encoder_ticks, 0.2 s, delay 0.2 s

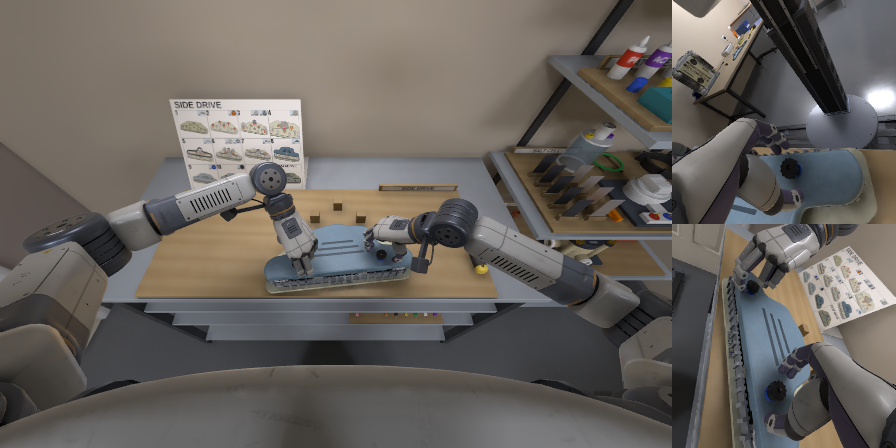R joints 32 51 -54 120 55 -57 0, 436 -122 109, 1 1 -100, 54 84 1, 55, tips 15 12 124, 24 82 126, 6 82 125, -10 40 66, -22 39 60. L joints 59 35 -77 95 102 -87 -91, 410 99 109, -1 -1 -100, 83 56 -1, 55, tips 15 -12 125, 24 -82 126, 6 -82 125, -10 -40 66, -21 -39 60. Torso joints 753. Base. Head 0 54. Camera 123 0 674, 58 0 -81, 0 -100 0
2415,2625,1434,3419,2674,1395,2046,55,15,12,124,24,82,126,6,82,125,-10,40,66,-22,39,60,2720,2451,1176,3133,3212,1062,1016,55,15,-12,125,24,-82,126,6,-82,125,-10,-40,66,-21,-39,60,753,0,0,2048,2047,2668

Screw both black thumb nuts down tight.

2444,2654,1471,3484,2696,1336,2118,55,16,12,124,24,82,125,6,82,125,-10,40,66,-21,39,60,2748,2523,1229,3213,3258,1056,1112,55,15,-12,125,24,-81,126,6,-82,125,-10,-40,66,-21,-39,60,753,0,0,2048,2046,2668
